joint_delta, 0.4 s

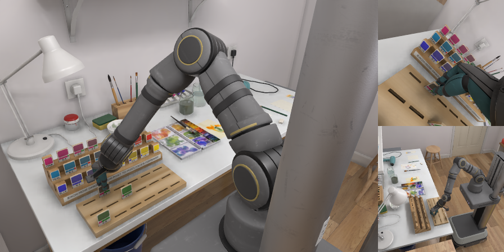R joints 11 45 33 113 -115 29 115, 513 127 59, 0 0 -100, 100 -1 0, 1, tips 12 32 106, 18 45 106, 3 45 106. Torso joints 563. Base. Camera -129 366 634, 64 -59 -49, -67 -75 2

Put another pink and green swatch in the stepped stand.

R502468503509544488467499t502513494i499494497m500496498 B500500500
